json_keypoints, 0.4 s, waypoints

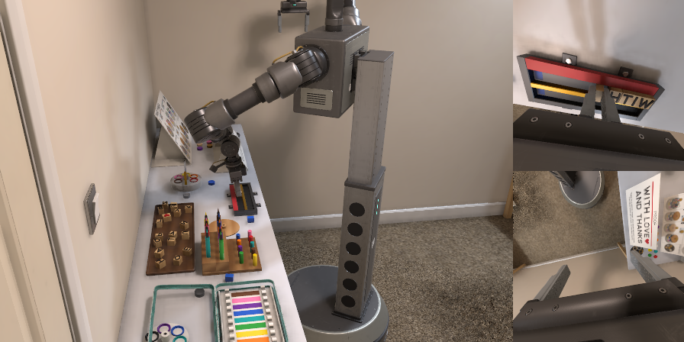R 343 -352 1389, 0 0 -100, 84 54 0, 110. L 353 198 815, -10 -7 -99, 54 -84 0, 12. Base. Camera -449 1698 1706, 39 -82 -42, -90 -43 -1
{"right": {"points": [342.7, -351.5, 1509.1, 287.8, -386.8, 1389.3, 397.6, -317.2, 1389.0]}, "left": {"points": [365.8, 205.9, 934.4, 361.9, 184.7, 815.3, 344.7, 211.4, 815.3]}, "base": [0.0, 0.0, 0.000]}

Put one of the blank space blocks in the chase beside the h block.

{"right": {"points": [342.6, -351.3, 1509.2, 287.7, -386.6, 1389.3, 397.5, -317.1, 1389.0]}, "left": {"points": [366.4, 205.4, 931.5, 359.5, 189.1, 812.4, 348.6, 205.9, 812.4]}, "base": [0.1, 0.0, 0.000]}
